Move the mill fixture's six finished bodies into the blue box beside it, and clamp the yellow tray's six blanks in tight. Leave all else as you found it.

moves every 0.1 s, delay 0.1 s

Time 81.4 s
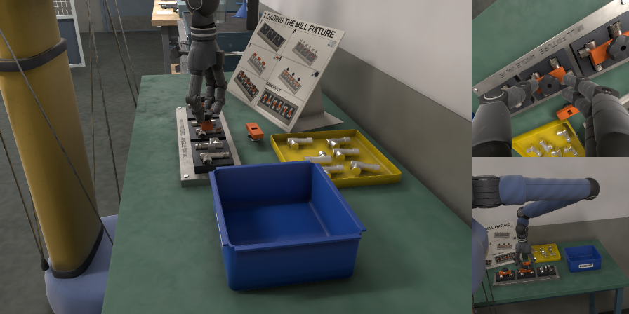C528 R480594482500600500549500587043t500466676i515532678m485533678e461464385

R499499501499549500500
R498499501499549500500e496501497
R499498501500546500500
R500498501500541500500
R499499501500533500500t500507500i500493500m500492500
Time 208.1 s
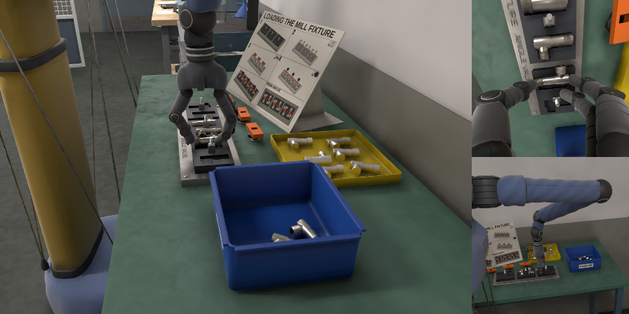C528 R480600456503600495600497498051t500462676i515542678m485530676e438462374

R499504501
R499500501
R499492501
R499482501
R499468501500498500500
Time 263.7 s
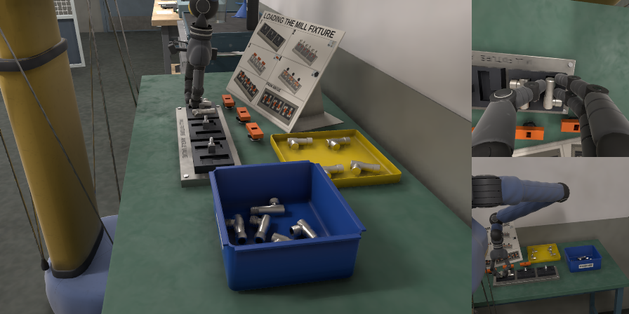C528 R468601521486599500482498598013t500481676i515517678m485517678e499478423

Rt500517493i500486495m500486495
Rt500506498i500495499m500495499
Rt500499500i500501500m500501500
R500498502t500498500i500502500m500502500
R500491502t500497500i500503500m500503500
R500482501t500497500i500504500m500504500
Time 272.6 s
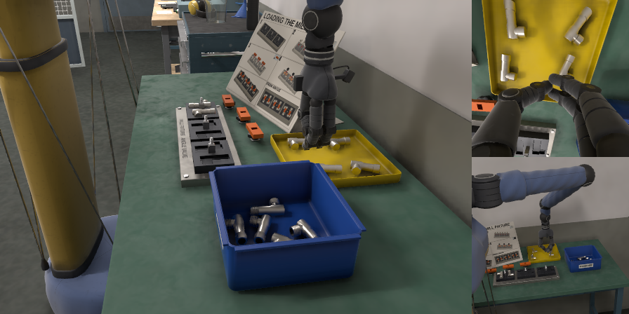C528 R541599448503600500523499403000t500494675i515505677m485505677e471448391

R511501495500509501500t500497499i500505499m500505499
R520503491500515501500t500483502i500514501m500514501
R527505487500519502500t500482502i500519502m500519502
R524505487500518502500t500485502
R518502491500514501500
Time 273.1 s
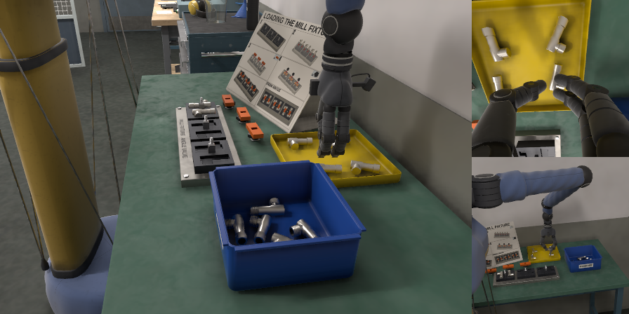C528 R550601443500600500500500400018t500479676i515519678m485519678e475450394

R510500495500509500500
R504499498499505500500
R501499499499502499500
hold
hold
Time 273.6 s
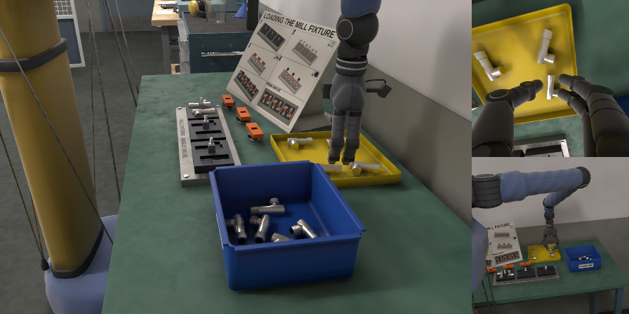C528 R555602440500600500488500401027t500475676i515524678m485524678e478452396

R500498501500500500500
hold
hold
hold
R498500501500499500500
R498502501500498500500
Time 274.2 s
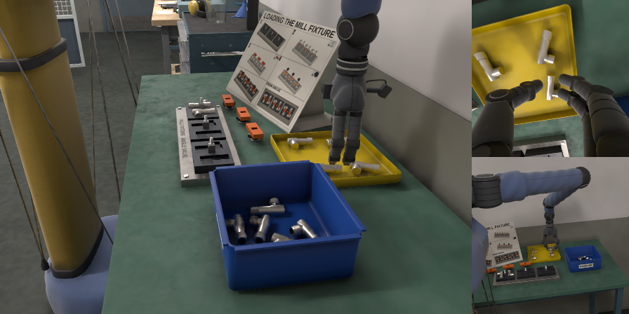C528 R555602440500600500488500401027t500475676i515524678m485524678e478452396

R499503501
R499503501500499500500
R499504501
R499504501
R499504501
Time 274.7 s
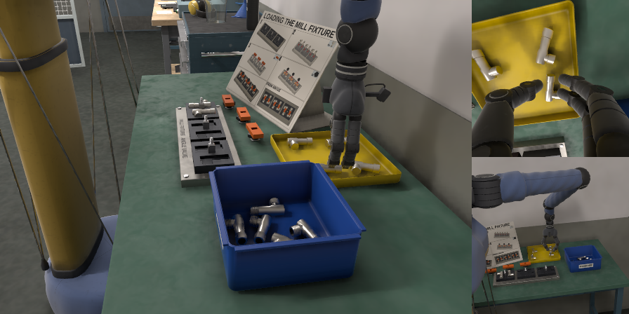C528 R555604440500600500490500400027t500475676i515524678m485524678e478453396

R499504501
R499504501
R499503501
R499504501
R499504501
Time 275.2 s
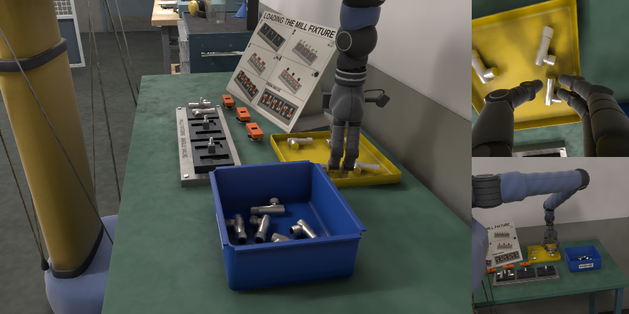C528 R555607440500600500490500400027t500475676i515524678m485524678e479455397

R499504501
R499503501
R499503501
R499503501
R499504501
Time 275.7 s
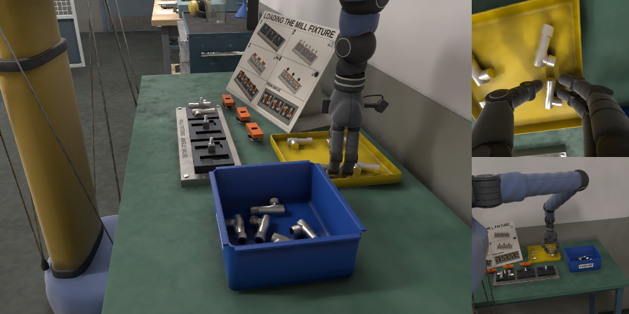C528 R555610440500600500490500400027t500475676i515524678m485524678e480456398

R499498501
hold
hold
hold
hold
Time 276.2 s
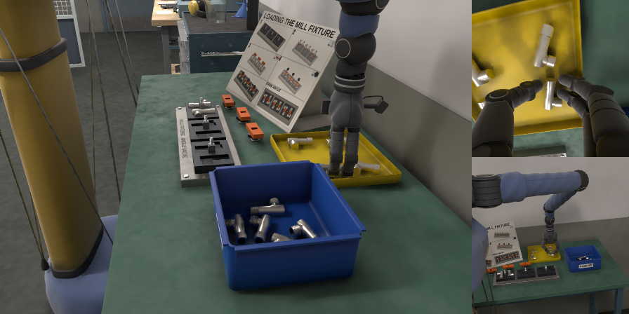C528 R555610440500600500490500400027t500475676i515524678m485524678e480457398

hold
Rt500504500i500495500m500495500
hold
Rt500504500i500495500m500495500
Rt500504500i500495500m500495500
Rt500504500i500495500m500495500
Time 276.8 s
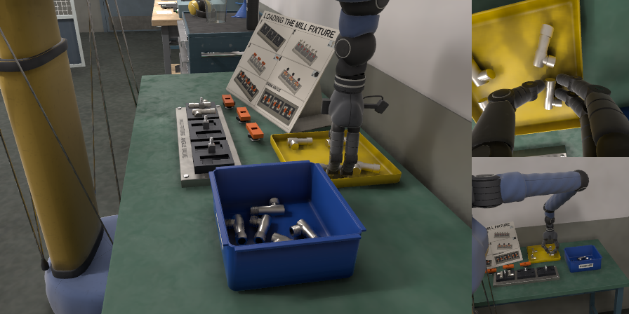C528 R555610440500600500490500400018t500479676i515520678m485519678e479457398

Rt500499500i500494500m500499500
Rt500504498i500496498m500496498
Rt500514495i500490496m500489496
Rt500523490i500485493m500483493
Rt500519493i500487495m500486495
R499497501t500516493i500488495m500487495
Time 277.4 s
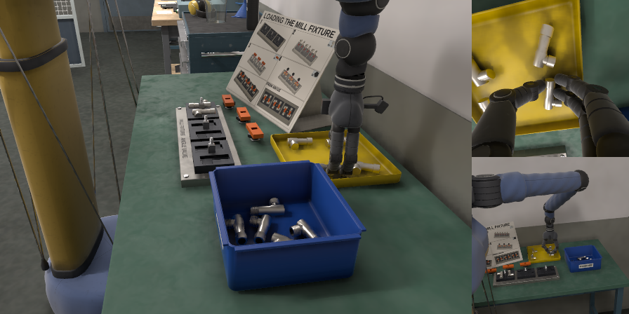C528 R555610440500600500490500400014t500481676i515517678m485517678e480457398

R498490501
R498481501
R495475503
R488474507500499499500t500517493i500487495m500486495
R474480514500497499500t500519492i500485494m500484494
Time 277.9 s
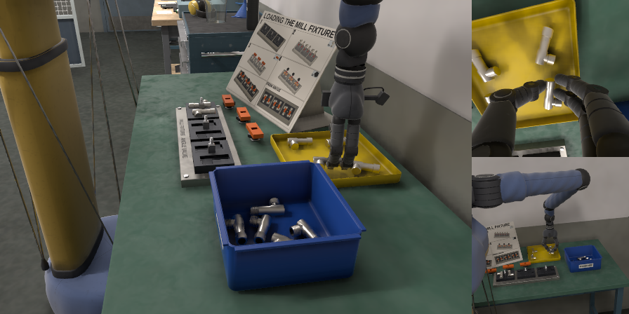C528 R554604440500600500490500401013t500481676i515517678m485517678e477454396

R462486520500496498500t500521490i500483493m500482493
R454490524500495498500t500522489m500481492
R452490525500495498500e479497485
R452490525500495498500t500522490i500482493e482496488
R452489526500495498500
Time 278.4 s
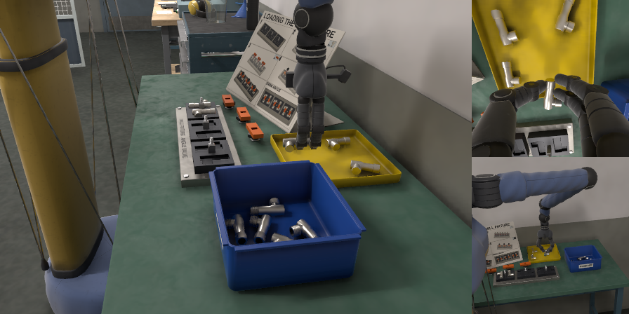C528 R535597450505600500497500400013t500482676i515517678m485517678e467450388

R452489526500495498500
R451490525500495498500
R451490525500495498500e483501489
R452490525501495498500e485501493
R452490526501495498500e485503491
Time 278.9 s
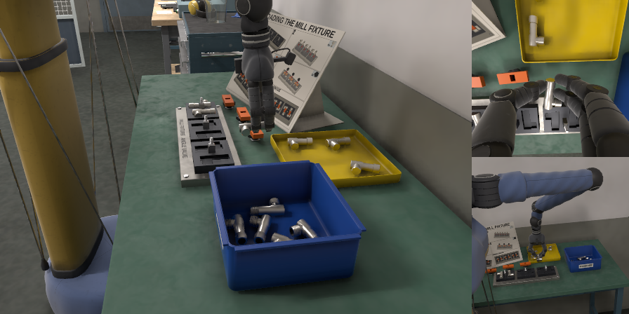C528 R510593463510599500506499400013t500482676i515517678m485517678e457450382

R453490525501495498500e480513491
R456491523500496498500e482516491
R462496519500496498500e489511496
R477504513i500489495m500479491
R490510507
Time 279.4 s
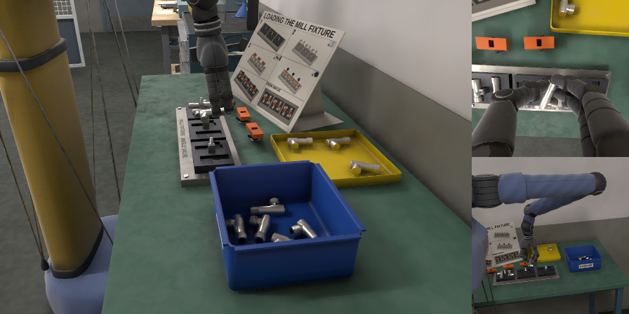C528 R488589475515599502515499401007t500484675i515510676m485517678e451455379

R497510502
R499506501
hold
hold
Ri500491496
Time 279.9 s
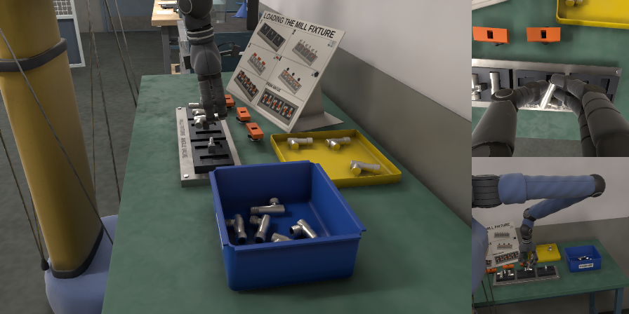C528 R485594476515599502515500401007t500484675i515510676m485517678e452458380

R499498501
hold
hold
R499499501
R500501501
R501502501500501500500
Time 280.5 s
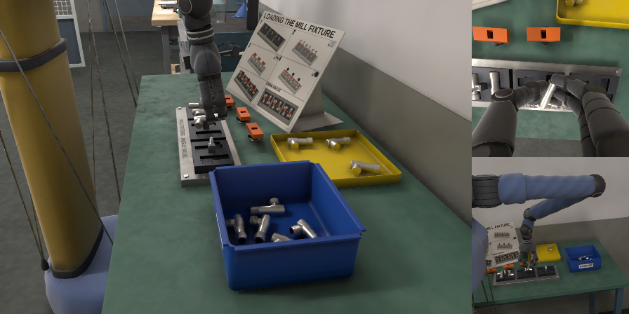C528 R485594476515599502515500401007t500484675i515510676m485517678e452458380

R501503500i500492497m500478490
R500503500
R499503501
R499503501
R500503501499501500500
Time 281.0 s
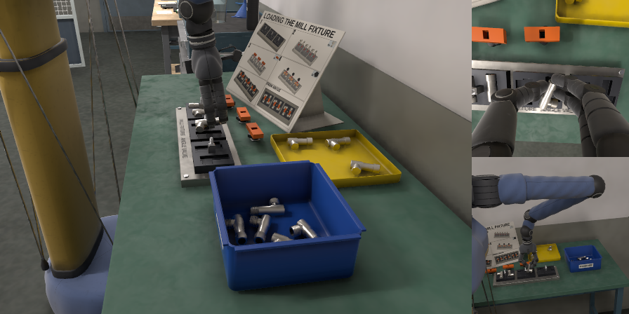C528 R486596476515599502515500401007t500484675i515511676m485517678e453459380

R500503501
R499503501
R498503501
R498503501
R499503501
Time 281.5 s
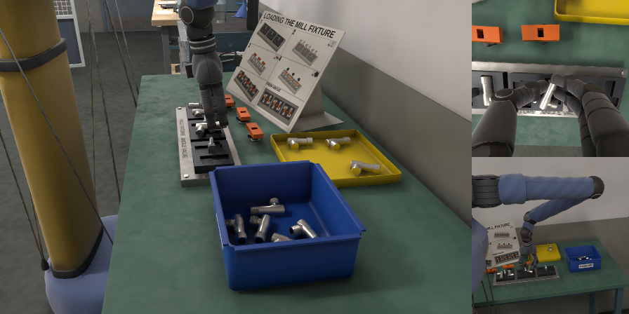C528 R486599476515599501514499401007t500484675i515511676m485517678e454460381

R499498501
hold
hold
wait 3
R497498501i500492497m500477490
R495498501
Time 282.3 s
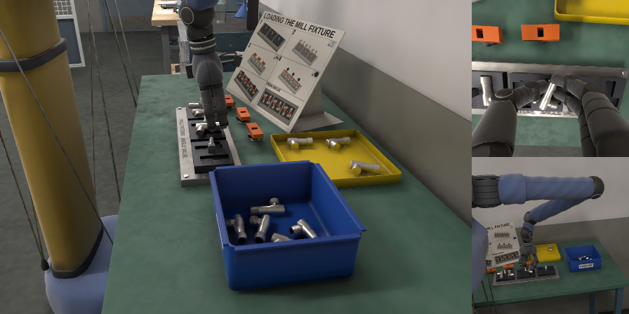C528 R486599476515599501514499401007t500484675i515511676m485517678e454461381

R494498501
R494499500
hold
R496500500500500500500
hold
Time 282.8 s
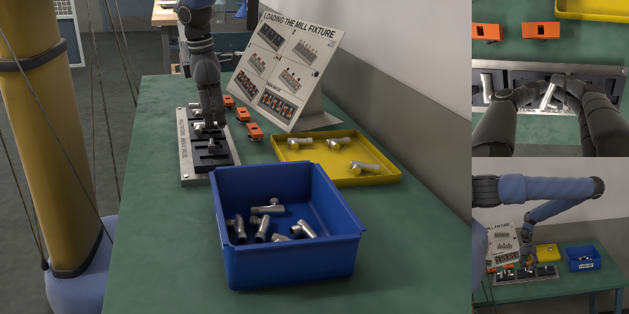C528 R485599476515599501514499401007t500484675i515511676m485517678e453461381

hold
R501495502
R503491503
R504489503
R503490503
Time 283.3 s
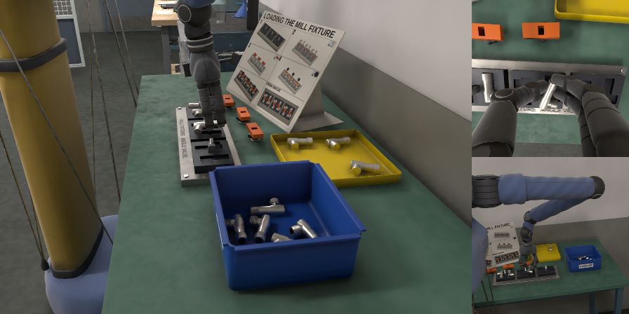C528 R485598476515599501514499401007t500484675i515510676m485517678e453460380

R502492502i500493497m500476488
R501494501
hold
hold
hold
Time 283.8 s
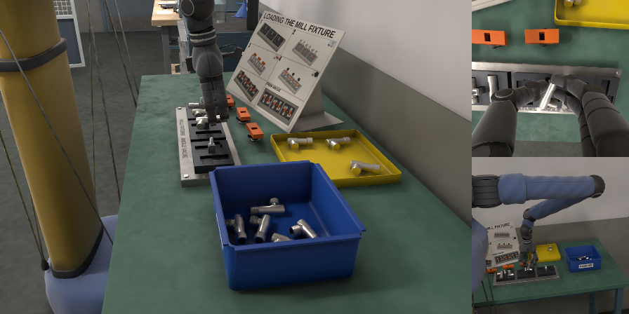C528 R487595476515599501514499401007t500484675i515510676m485517678e453459380

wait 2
R498499502501500500500
R498499501503500499500
R499500500504500499500
R499501500504501499500
R500502500
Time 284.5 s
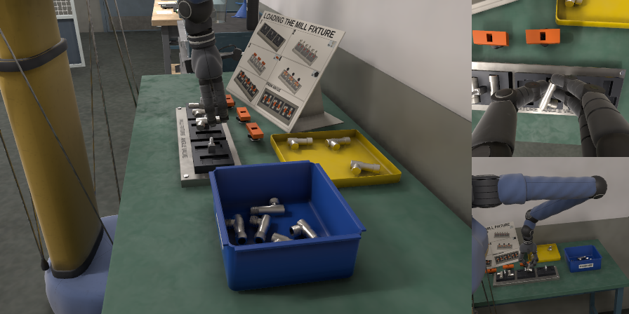C528 R486596476516599505514503401007t500484675i515510676m485517678e449459378

R499503501
R499504502
R499504502
R499503501
R498503501
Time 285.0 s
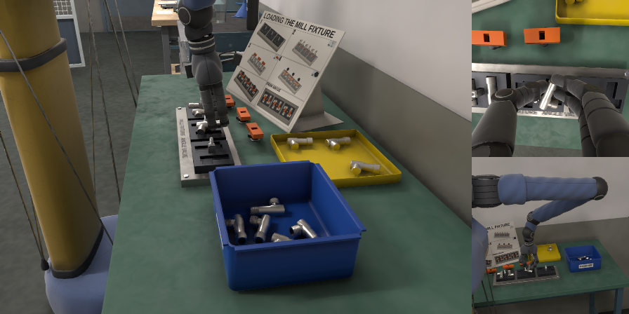C528 R487598476516598506513504401007t500484675i515510676m485517678e447460378

R498503502
R499503502
R499497501
hold
hold
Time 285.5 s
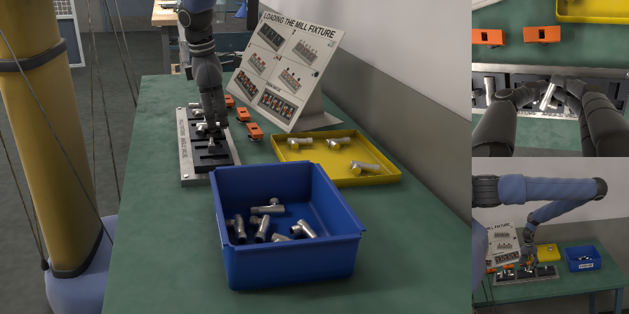C528 R487599476516598506513504401007t500484675i515510676m485517677e447461378

hold
Rt500519492i500494498
hold
hold
R497498501
R495498501
